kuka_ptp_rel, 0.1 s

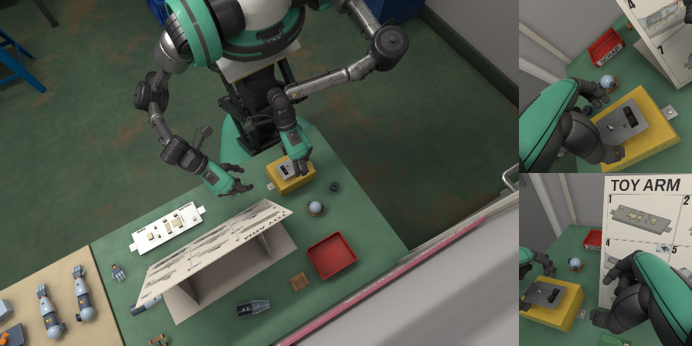R joints -11 33 28 130 74 -73 20, 404 -261 153, 1 65 -76, 100 -1 0, 26, tips 15 18 124, 15 75 125, 6 43 74, -10 40 66, -21 39 60. L joints 86 9 -97 109 38 -94 101, 410 -101 100, 2 1 -100, -100 0 -2, 68, tips 15 -5 125, 24 -88 125, 6 -89 125, -10 -40 66, -22 -39 60. Torso joints 226. Base. Camera 789 -367 1070, -38 15 -91, 49 87 -6

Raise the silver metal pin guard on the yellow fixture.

R: GRIP(25.6)
L: PTP_REL {A1 -0.14, A2 -0.04, A3 -0.16, A4 -0.13, A5 -0.18, A6 0.14, A7 0.06}
L: GRIP(68.4)
